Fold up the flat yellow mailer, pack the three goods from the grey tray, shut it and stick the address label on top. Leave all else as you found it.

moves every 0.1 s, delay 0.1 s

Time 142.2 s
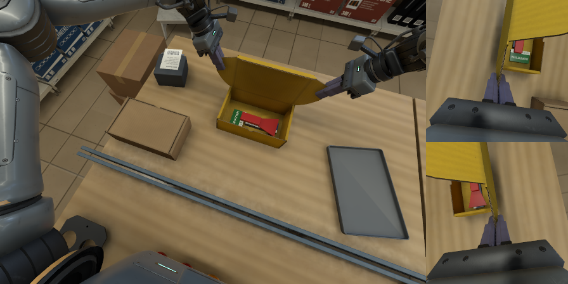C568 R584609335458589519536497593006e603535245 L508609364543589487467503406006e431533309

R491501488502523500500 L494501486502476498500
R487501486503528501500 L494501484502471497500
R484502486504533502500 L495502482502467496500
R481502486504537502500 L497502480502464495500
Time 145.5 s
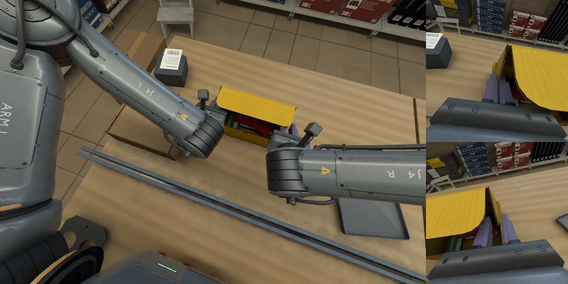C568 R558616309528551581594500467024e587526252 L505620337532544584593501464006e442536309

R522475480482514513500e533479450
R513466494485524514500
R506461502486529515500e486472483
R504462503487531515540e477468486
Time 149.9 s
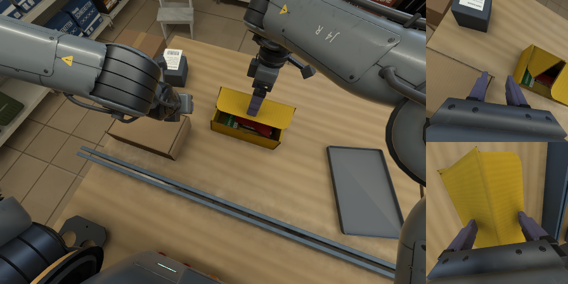C568 R531609324491597477467475409090e552527264 L475611326509589545600492495040e402521296

R500512498519500493500 L464493496471478501500
R499511499520500493489 L465493496472479500500e486506495
R499510502519500494500 L477495498482486500500
R500509503518500494490
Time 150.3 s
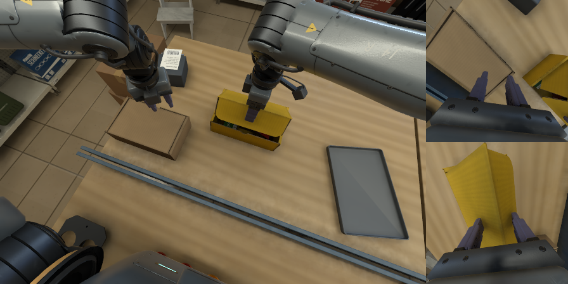C568 R531614323499600498466498406063e569525260 L461609325501599510596496526040e392524293

R502507504517500494500e507494494 L500500499
R502507503515500494490
R502505503509500496500
R501505501503500499500
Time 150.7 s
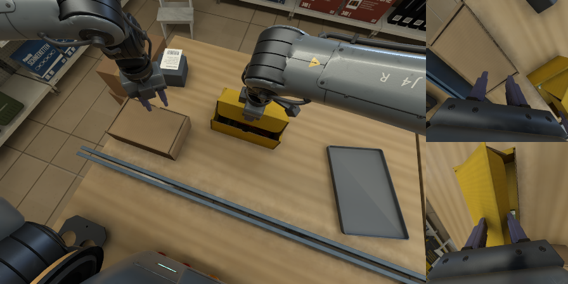C568 R531617324508597524467526409045e573523257 L457608324501600500594499534040e391524293

hold
hold
hold
R501505498504500498503
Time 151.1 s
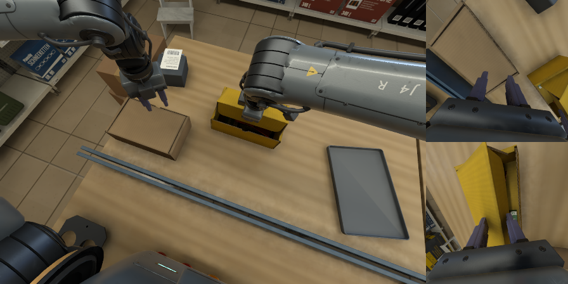C568 R531618324510595530467532411041e574523257 L457608324500600500594500534040e392524293

R500508495508500496500
R500510495509501496500
R501512496508501497500
R501512497508500497500
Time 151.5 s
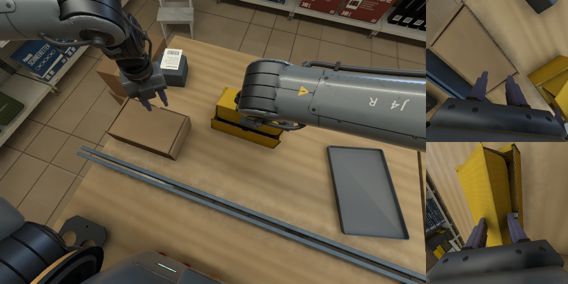C568 R530620322514590541468543416045e574523257 L457608324500600500594500534040e392524293

R500512496506500497525
R498510491494500501500
R496506488482500506529e505504500
R496504487476500509500e506505501
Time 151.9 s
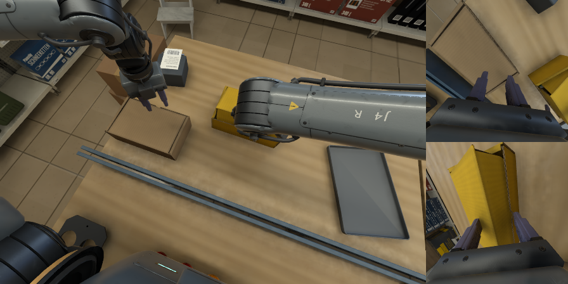C568 R530624320516589543469546417071e573524258 L457608324500600500594500534040e392524293

R496502487474500509500e503508504
R496503490476500509500e498510506
R497505494481500507500
R498509496489499504500
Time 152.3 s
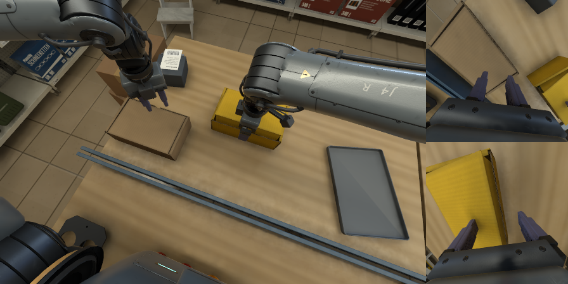C568 R528625315502600507465507407088e574527259 L457608324500600500594500534040e392524293

R499512498
R499513499499500501500
R499513499
R500508500
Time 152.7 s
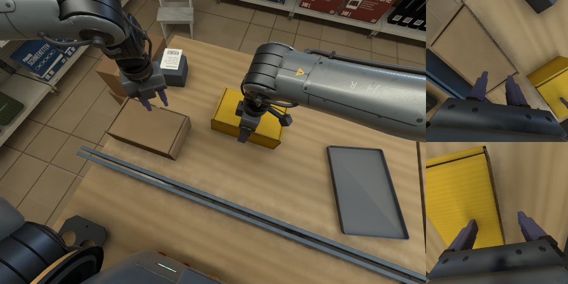C568 R528630314500600501465501406088e573531261 L457607324500600500594500534040e391524293

R500504500
hold
hold
R501479499499499500500 L500500501501501497496
R505457497499498500460 L501500501502501494500
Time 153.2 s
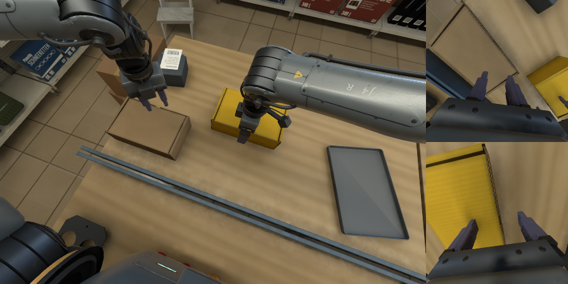C568 R528631314500600501465501406088e574532262 L457608324500600500594500534040e392524293

R518456489499493500460 L502500501502501492500
R533470480499486500460e527475473 L503500500502501492500
R543483474500483500500e535480469 L503500500502501492500
R546491471500481500460e537486467 L503500500502501492500
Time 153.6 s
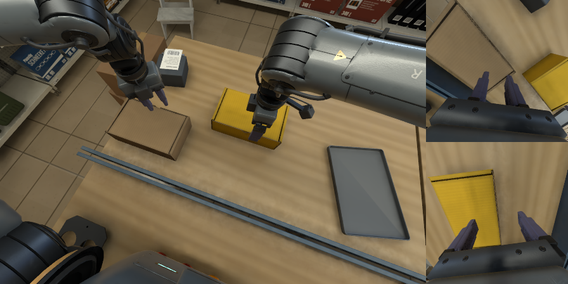C568 R536615310500600500476500403084e580521253 L458608325511599503594489533036e385528290

R546495470499480500470e536490465 L501500500502501492500
R546495471499481500500e533492464 L501500501503501492500
R547495471500481500500e531493462 L502500501503502492500
R547494471500481500500e530497461 L503499500502502492500
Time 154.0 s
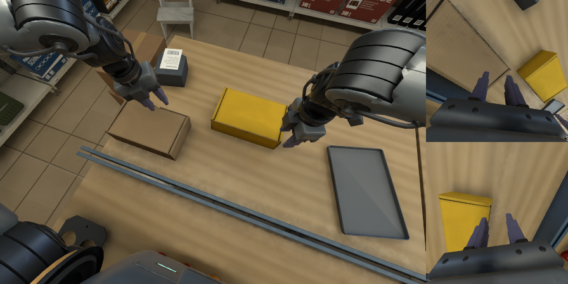C568 R556611297499600500505500400040e596516238 L459607325523597506592476531036e377533287

R547494471500481500500e533507462 L502499501502501492500
R547495471500480499500e531510462 L502499501502501492500
R546495471500480499500e525506460 L502499500502501493500
R543495473499482500500e519504462 L501500500502501493500
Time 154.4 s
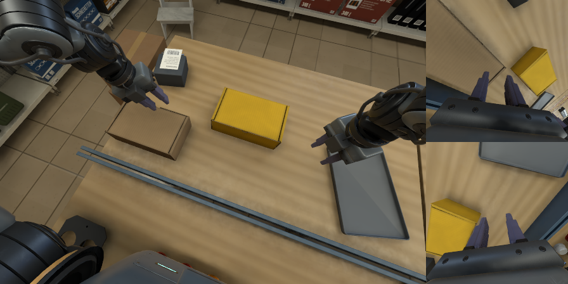C568 R577609284499600501534501406040e610518220 L460607325535593509589464527036e370539283

R527497483499489500500 L500500501
hold
L500499501
R499500501500500499500
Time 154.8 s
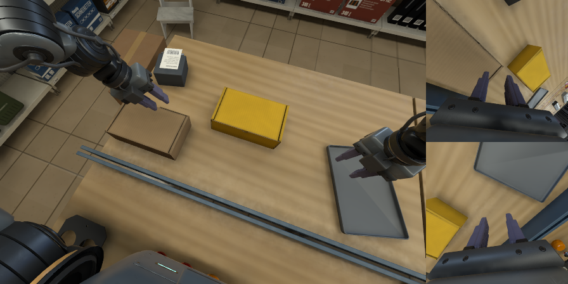C568 R588608276499600500550501413040e616519209 L460607326541591510587458526036e367543281

hold
B500501498
B499508488
R500500501 B499519472
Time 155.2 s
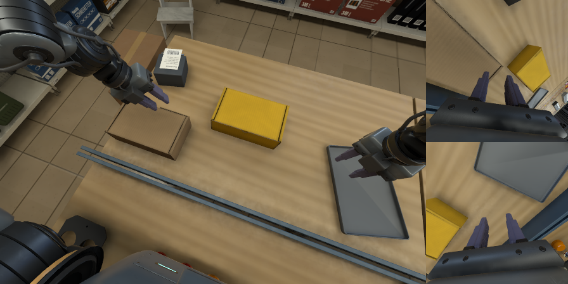C568 R588608276500600500550500413040e616519210 L460607325541591510587458526036e367543281

B498529457
B498532452
B498527459
B499516475
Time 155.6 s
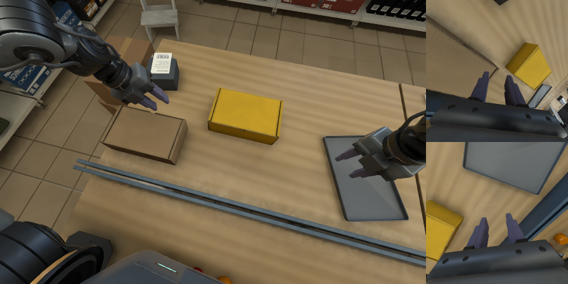C568 R588608277499600500550500413040e616519209 L460607325540591510587458526036e368543281

B499508487
B497512481
B495522465
B493530453
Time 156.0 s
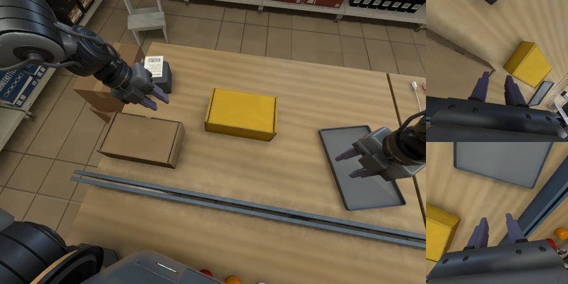C568 R589607277500600500550500413040e615519210 L460607325541591510587458526036e367543281

B493531454
B495523466
B498510484
hold
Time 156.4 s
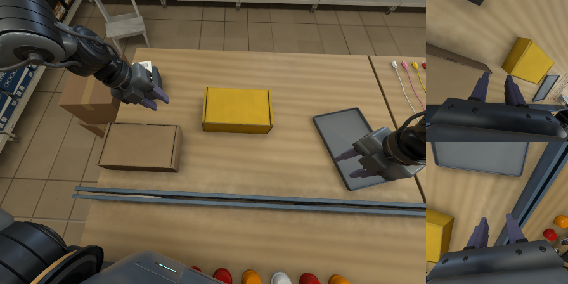C568 R588608276499600500550500413040e616519209 L460607325540591510587459526036e368543281

hold
hold
hold
hold
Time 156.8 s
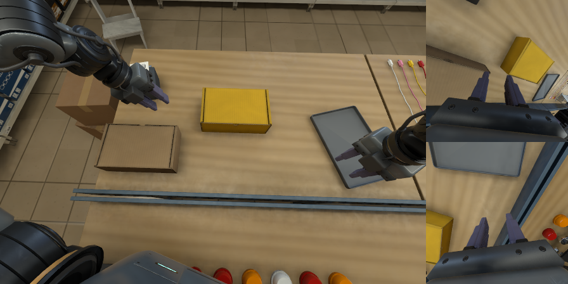C568 R588608277500600500550500413040e615519210 L460607325541591510587458526036e367543281

hold
L486502516501501497500e491516495
L471504532502501494500
L465505538502501492500
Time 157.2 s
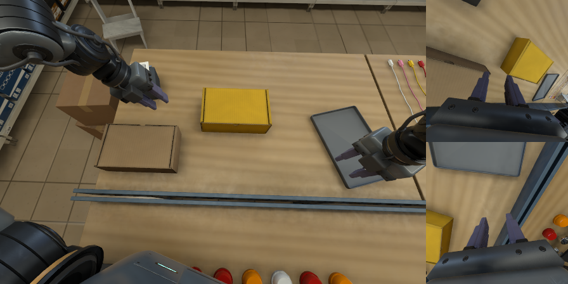C568 R588608277500600500550500413040e615519210 L458607328542590511587457525036e366545281

L466504538502501492500
L467505538502501493500
L467505538503501493500
L467504538503501493500
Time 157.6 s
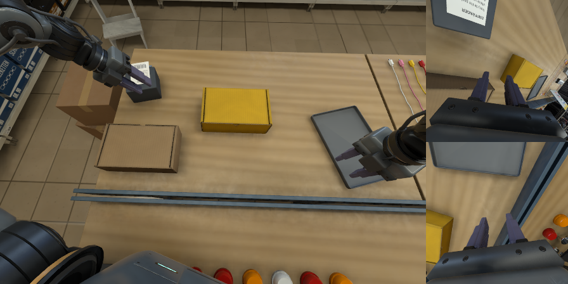C568 R588608277500600500550500413040e615519210 L443609345553584512581446522036e361553277

L466504538502501492500
L467504538502501492500
L467504538503501493500
L466504538503500493500
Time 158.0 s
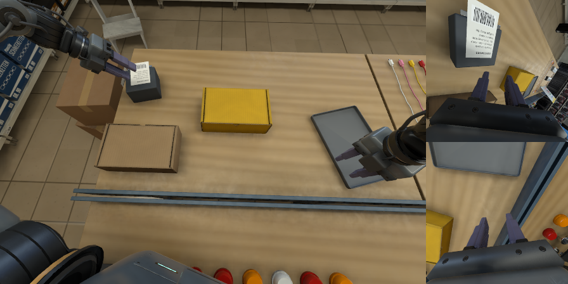C568 R588608277500600500550500413040e616519209 L428611361563577514575436519036e363554279

L466504538502500493500
L466505538502501493500
L469507537502501493500
L480518530502500494500
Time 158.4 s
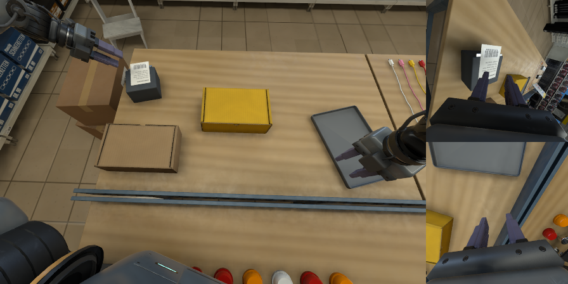C568 R588608277500600500550500413040e616519210 L413613378571569515567428515036e371553289

L492528521502500496500
L498522510
L499509504
hold
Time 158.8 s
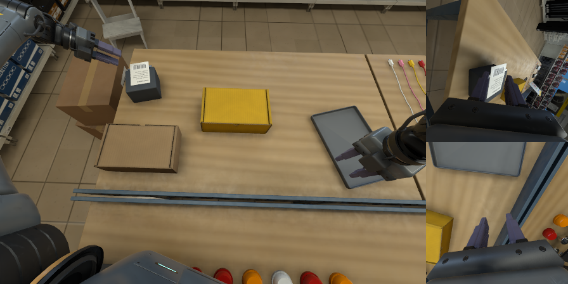C568 R588607277500600500550500413040e615519210 L408621387575564515563423513036e381559298

hold
L513510502
L525519504499499500500
L526521504
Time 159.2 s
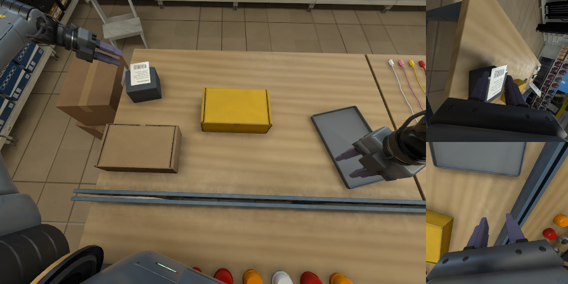C568 R588608277500600500550500413040e616519209 L410623388575564516563423513036e381560298

L520516504
L510509503
hold
L500500500
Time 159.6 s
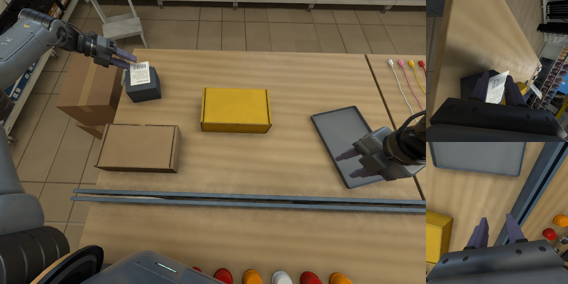C568 R588608277500600500550500413040e615519210 L418630390575564516563423514036e383564300

L500500500501500500464
hold
hold
hold
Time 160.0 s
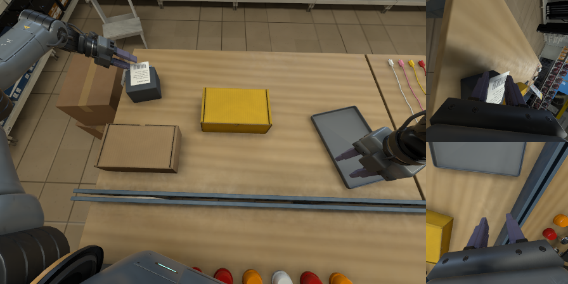C568 R588608277500600500550500413040e615519210 L418630390575564516563423514036e382564299

hold
hold
L504501500
hold
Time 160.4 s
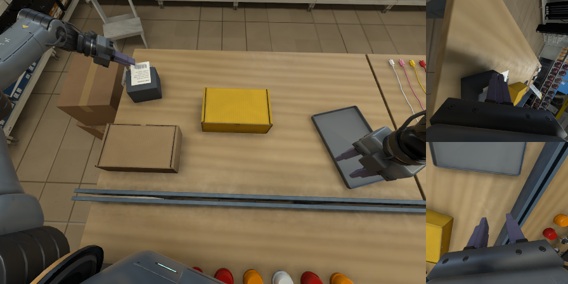C568 R588608277500600500550500413040e616519209 L418629390575564517562423514000e382564299

hold
hold
L503488500
L503473500
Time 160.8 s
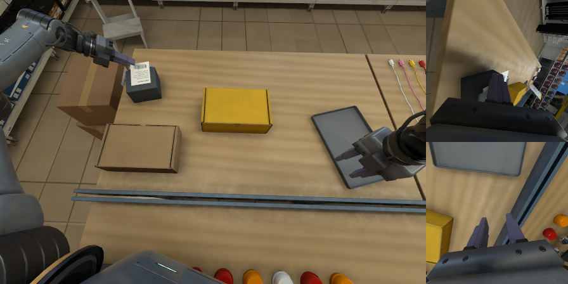C568 R588608277500600500550500413040e616519209 L418629390575564517562423514000e382564299

L504462500
L505464499
L520473493499502500500
L537483486499503500500
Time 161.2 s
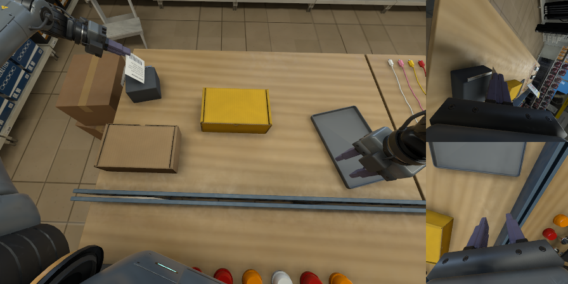C568 R588608277500600500550500413040e616519209 L419616389575564517563423514000e381557298

L549491482500503500500
L551497481500503500500
L552499481500504500500
L552499482500504500500
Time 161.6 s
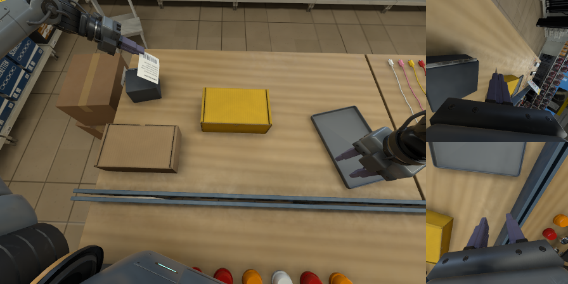C568 R588608277500600500550500413040e616519210 L439611382575564513564424511000e377556295

L552499482500504500500
L552500481500504500500
L552499481500504499500
L552500482500503499500
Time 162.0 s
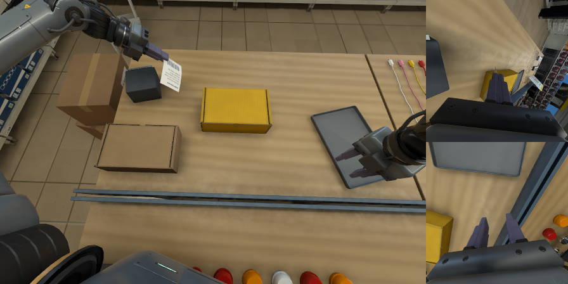C568 R588608277500600500550500413040e615519210 L462611374576565508564424507000e379557296

L552499482500503500500
L552499481500504500500
L551499481500504500500e519498513
L551500481500504500500e523495513
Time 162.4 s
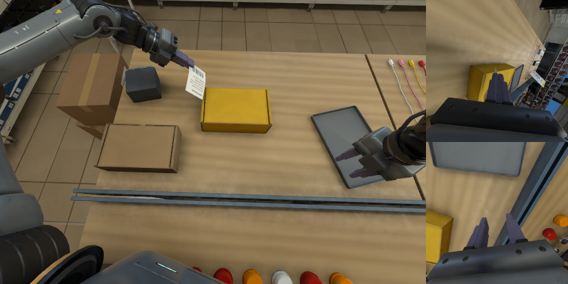C568 R588608277500600500550500413040e615519210 L485610366576565504564424504000e385558301

L552499482500504500500
L552499482500503500500
L552499482500503499500
L548500482500503500500
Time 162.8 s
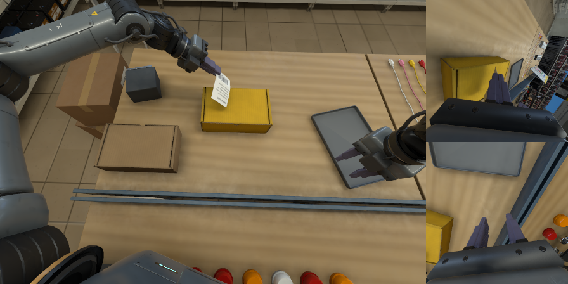C568 R588607277500600500550500413040e615519209 L508610358576565500565424500000e397557307

L529499489500502500500
L509499497
hold
hold
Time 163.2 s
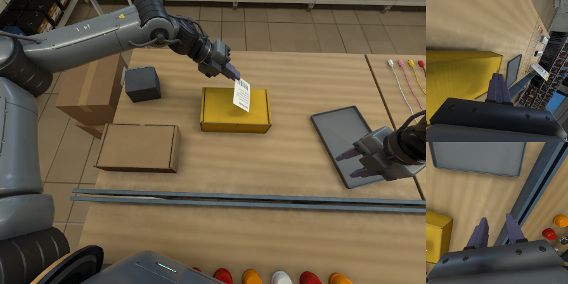C568 R588607277500600500550500413040e615519209 L521610353576565497564424498000e405557311

hold
hold
R482501515502492499488 L500510498
R464502530503484498500 L499519496501501500500
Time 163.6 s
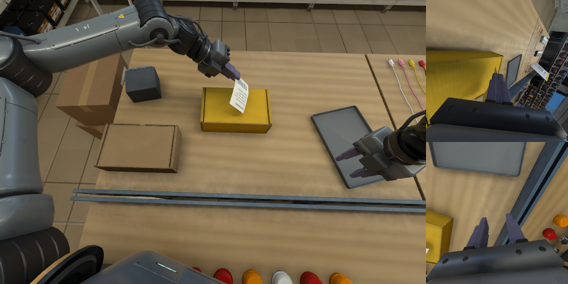C568 R588607277500600500550500413040e615519209 L521610353576564497564424498000e405558311

R457503535504481497500e475489539 L498519497
R458503535504481498500e473490537 L498515499
R459503535504482498500e472493535 L499512498
R459503534505482498500e471496534 L499509499
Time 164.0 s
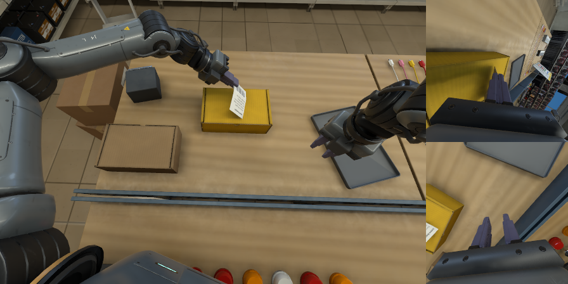C568 R572609291503600505571502429028e605515225 L520618352576565497564424497000e405561311

R458503534505481498500e470498532 L498507500
R458503535505481498500e468500531 L497506500
R458503535505482498500e466501529 L497506500
R458502535504482498500e464501527 L498505500
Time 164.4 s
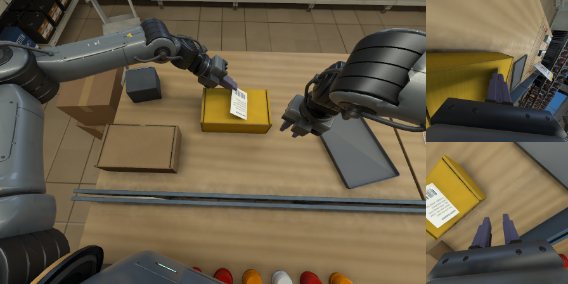C568 R553610306504599513588503452028e592514240 L520621352576565497564424497000e404563311

R458502534504481498500 L498506501
R458502534505481498500 L497506501
R458504534505482497500 L496506500
R460508532504483498500 L497506500
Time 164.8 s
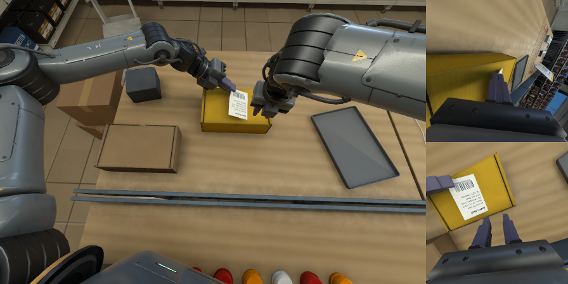C568 R535611321502598520598502479028e576516251 L519624352576564497564424497000e404564310

R474525521503489499500 L497506500
R491541509502495499500e490521516 L498505500
R500539501e497518511 L499503499
R501526499
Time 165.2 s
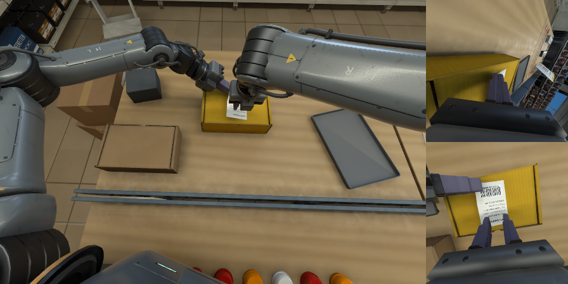C568 R523622331501597524600500497028e565523260 L517626352576564497564424497000e403565310

R500517500
R500513500 L500500500500500500514
R501507500 L500500500
hold
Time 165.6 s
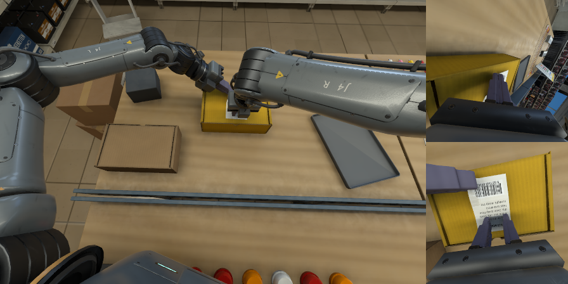C568 R523630331501597524600500497027e564527262 L517626352576564497564424497000e403565310

hold
R501505499
hold
hold
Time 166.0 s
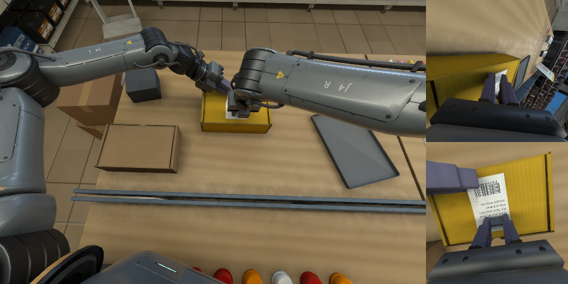C568 R523630331501597524600500497028e565527262 L517626352576564497564424497014e403565310

L493499500
L486498500
L481496500
L480495500
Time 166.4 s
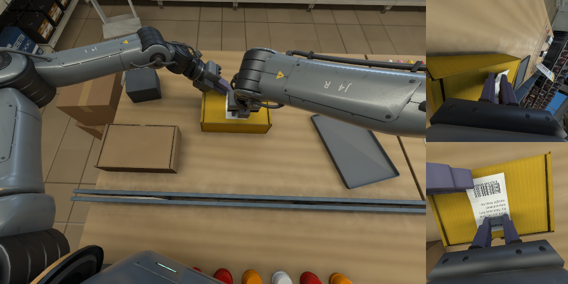C568 R523630331501597524600500497028e565527262 L515626352576564497564424497014e400565309

L480492500
R500504499 L478489500500500500526
R501499500 L473483501
R499494503 L468477501e477487487
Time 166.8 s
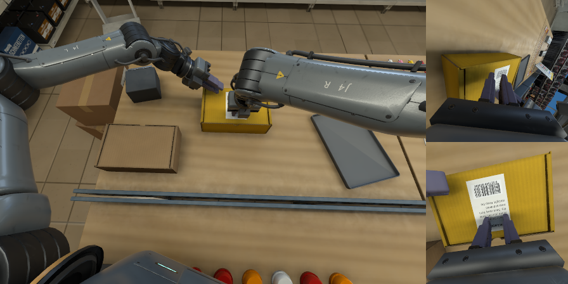C568 R523630331501597524600500497028e565527262 L505622352576564498564424497014e393563306

R491492511 L463472501e475485484
R484496518 L460470502
R488505514 L459469502
R496511505 L462471502
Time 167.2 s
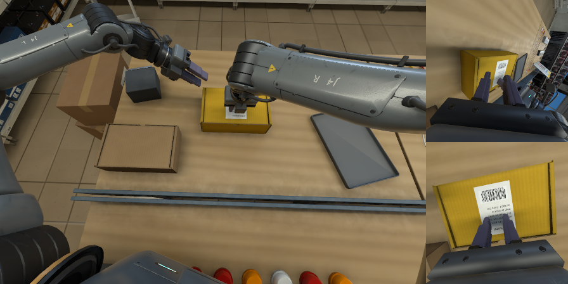C568 R519628335501597524600500497028e560528264 L489611353577564498564423497036e382558299

R501509500 L478482500
R502505499
R502500500
R504494502
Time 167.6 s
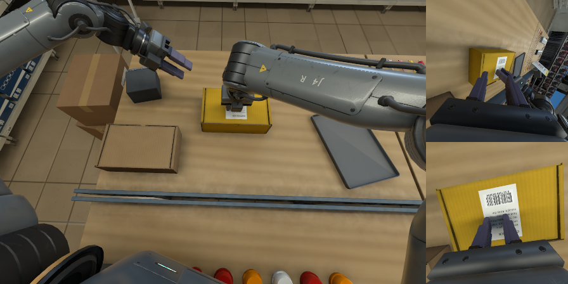C568 R518630336501597524600500497027e558530265 L479603353576564498564424497040e377556294

R511493510 L500500500
R517496517
R512505513e506513504
R504511504
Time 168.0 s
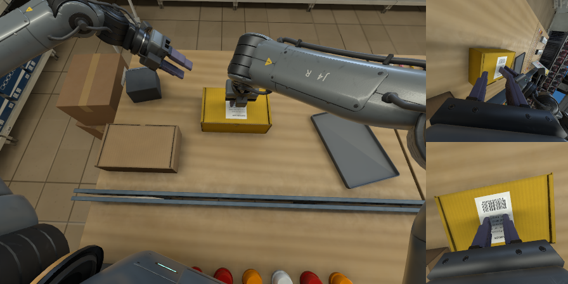C568 R522628340501597524600500496028e559530265 L479603353576564497564424497040e377556295

R500509499
hold
R500500500
R498495502
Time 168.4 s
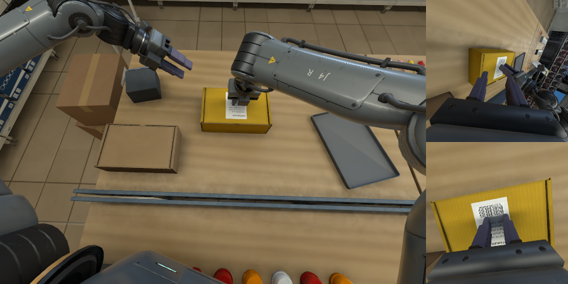C568 R523629342501597524600500496028e560533266 L479603353576564498564424497040e377556294

R491494511500500500500
R484496518
R488505513e486516508
R495511505e497515506
